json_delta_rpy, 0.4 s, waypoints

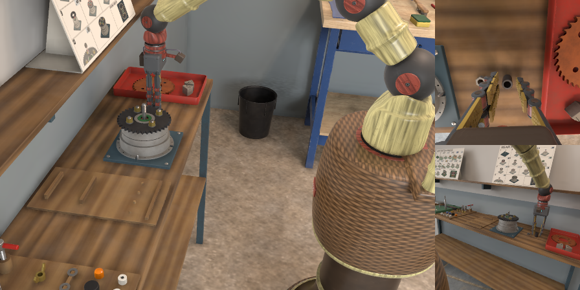R 707 -228 38, 0 0 -100, -1 -100 0, 33. Base. Camera 373 1166 800, 7 -84 -54, -99 -12 6

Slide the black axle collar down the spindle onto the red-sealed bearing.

{"arm": {"position": {"x": 0.1, "y": 0.3, "z": 0.1}, "rotation": {"roll": 0.0, "pitch": -0.1, "yaw": 0.0}, "grip": 0.11}}
